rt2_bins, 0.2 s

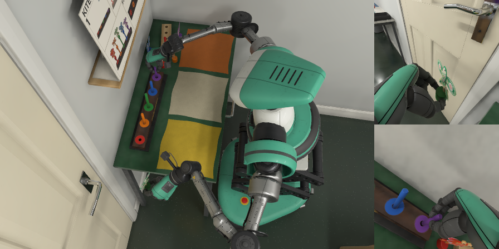R 598 -272 852, 1 1 -100, 100 -2 1, 3, tips 15 36 125, 24 54 125, 6 55 126, -10 42 57, -21 41 52. L 516 304 883, 58 -22 -78, -37 -93 -1, 10, tips 16 -29 124, 16 -65 125, 6 -45 62, -10 -43 56, -22 -42 51. Base. Camera 278 706 2293, 8 -44 -89, -99 -14 -2

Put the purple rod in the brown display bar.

0 127 128 125 128 128 128 255 128 128 128 128 128 128 128 128 128 128 128 128 128 128 128 128 128 128 128 128 128 255 128 128 128 128 128 128 128 128 128 128 128 128 128 128 128 128 128 128
